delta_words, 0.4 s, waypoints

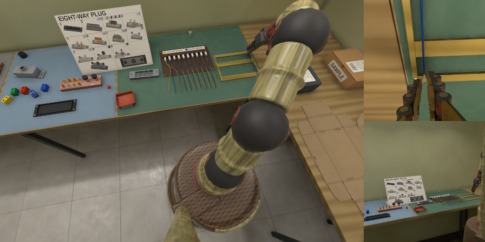R 411 686 787, -9 88 46, -98 0 -18, 9. Base. Camera 737, 0 91 42, 100 0 0

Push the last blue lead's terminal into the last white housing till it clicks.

R down 15 near 1 tipaway 0 open 1 B500500500
